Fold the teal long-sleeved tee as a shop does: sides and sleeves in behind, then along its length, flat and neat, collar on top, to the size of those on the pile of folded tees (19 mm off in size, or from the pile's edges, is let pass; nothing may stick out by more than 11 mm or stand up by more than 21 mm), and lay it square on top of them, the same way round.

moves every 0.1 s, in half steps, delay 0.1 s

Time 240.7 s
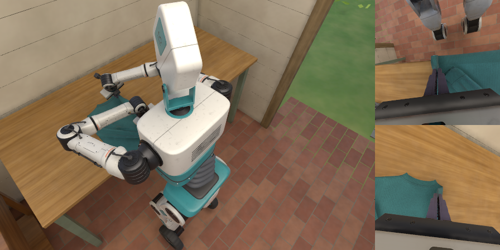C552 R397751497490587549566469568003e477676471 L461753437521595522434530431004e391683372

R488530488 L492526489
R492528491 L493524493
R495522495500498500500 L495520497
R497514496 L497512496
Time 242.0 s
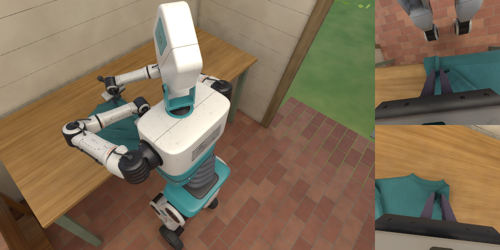C552 R394757494478590536569488571020e483679478 L459759435508599508431511428020e397681382

R488502486481500517500 L486502486483500519500
R485500482482500517500 L483500484484500517500
R483500482484500515500 L483500482484500515500
R483500482488498512500 L483500482486500512500
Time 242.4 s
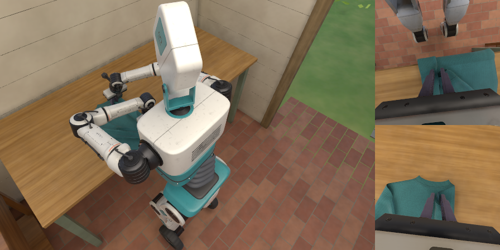C552 R391757491466591524569507572020e488681483 L455758432495600495431493428020e402678389

R483500482493498507500 L483498482
R483498482 L483496482
R485488482 L485490484500500500500
R488478486 L488480488
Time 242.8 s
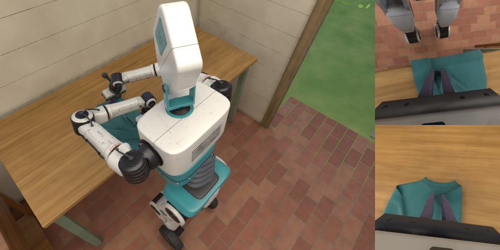C552 R387757487462590519568514572020e486681482 L451758428491599490432486428020e400676387

R491466491 L491466491
R493462493 L493462493
R495474495 L497476496
L500492498
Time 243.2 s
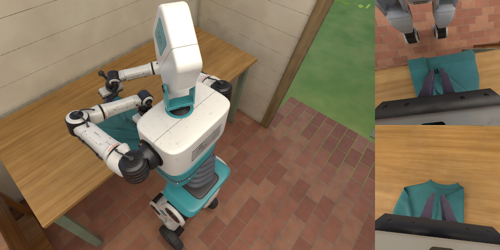C552 R385749485461590520568514572020e485678481 L450751426490599490431487428020e399673385

hold
hold
R507496505 L493494495
R514488510500500498500 L486488486502500498503
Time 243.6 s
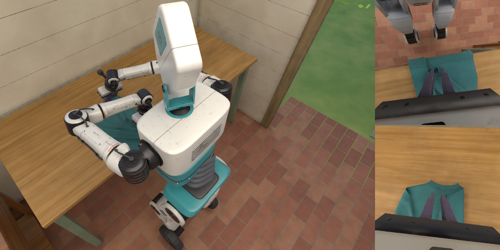C552 R385749485462590519568514572020e486678481 L449750426491599490431486428020e398672385

R526478520499500496500 L472476476503500495500
R536470525499500494500 L457468470505500495504
R549468529499500492500 L442468467507500495500
R559474529499500492497 L432472466508500497506
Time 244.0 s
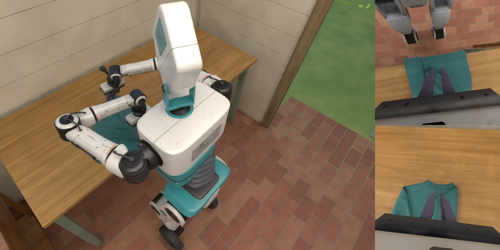C552 R392744489465592519569512572020e491674487 L442745420494600494431491428024e390669371

R575478526496500490500 L420476470508500499500
R589482522494498489494 L411480474506500501500
R596484515494498489500 L404484481506500501500
R598490504494500489500 L403486491509500503504
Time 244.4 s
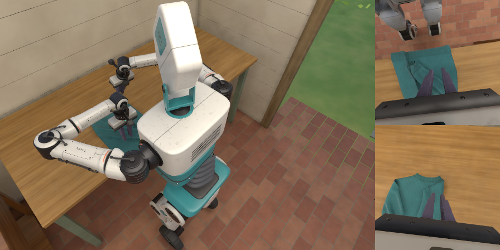C552 R410739495470594516569509572014e506670496 L423740414495600500431497428026e383667350

R589494490494500489500 L410490506509500503500
R579496475494500489495 L418494521507500503500
R569500461492500489500 L423500537509500505500
R563502451492498487500 L427502548511500506503
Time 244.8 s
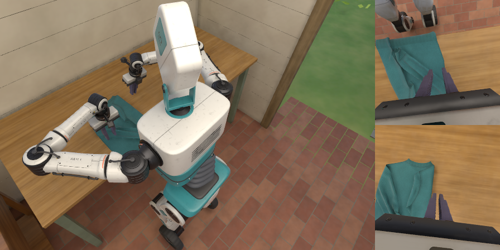C552 R429737491477597513569507572009e518669501 L404738417494600507431500428030e382668341

R562502445494498487500 L428504554511500508500
R562502443494500489491 L424506559511500508500e502502522
R562502443492500489500 L425506563513500508500e502504526
R562502445492500487500 L427508564513500508503e503508530
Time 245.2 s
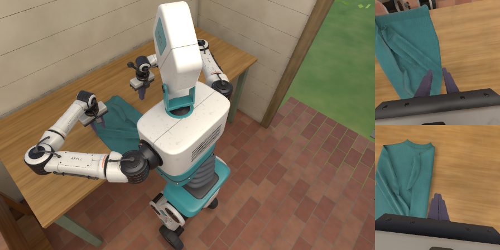C552 R442738479485599508569505572000e523668503 L387739429489598515431503428033e383669345

R554502447494500487500 L431512564511498508500e503512534
R546502446494500489500 L436514565511498508500e504510538
R535506440494500491500 L446524569511500506500
R522508434494500491500 L455532570509500507500
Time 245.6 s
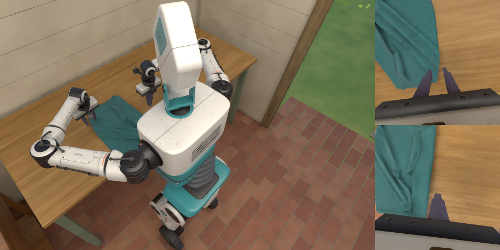C552 R454738467493600504569502572000e523668503 L372742443484596523431506428036e384672354

R509510432496500490500 L462536569507500507500
R502510437497500492500 L471536561507500505500
R501508455497498494500 L481526546507500505500
R500504474 L490516528
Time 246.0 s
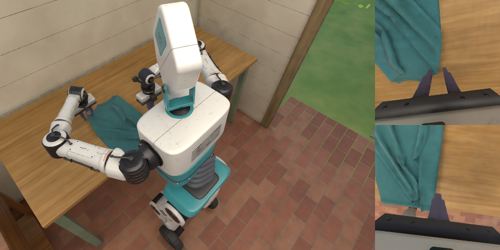C552 R456740453499600501569500572000e514669500 L364749457481594527431507428036e388677365

R500502488498500498500 L498508514
hold
hold
hold
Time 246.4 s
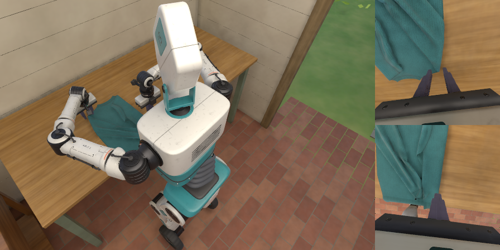C552 R456741451500600500569500572000e512669499 L363751459480594528431507428036e388677367

R494500485500500500510
R486500466e467492485 L500502500
R477502445 L500504500
R468502430500500500518
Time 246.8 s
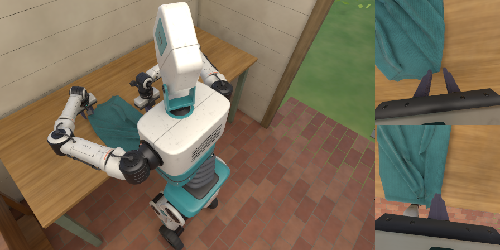C552 R454741447500600500569500572000e509668498 L363751459480594528431507428036e388678367

R463504423 L500502502
R461506423500500500504
R459508423 L502506500
R457510424498500500504
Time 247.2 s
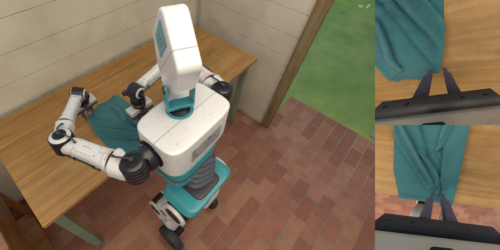C552 R445742429501600501569499572022e489669485 L363752459480594528431507428036e388679367

R455514424498500498500 L500504500
R453520424498500498504 L500504500
R454526430498500498500 L500506500
R458530438498500498500 L500506500
